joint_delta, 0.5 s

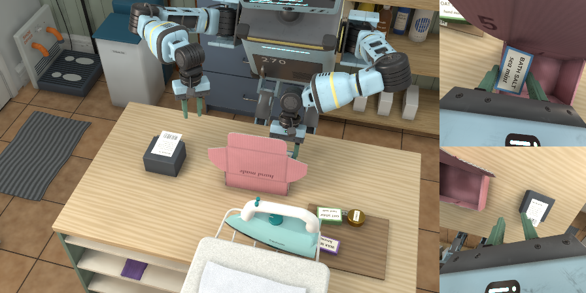R joints 152 46 -103 102 -75 89 -157, 528 -235 252, 14 1 -99, 53 -85 7, 34. L joints 144 23 -115 111 -100 67 -89, 525 74 114, 37 0 -93, 1 -100 0, 57. Torso joints 335. Base. Camera 1638 224 1363, -65 -22 -73, -28 96 -4

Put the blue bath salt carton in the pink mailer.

L451315541336524533543498 B500500500
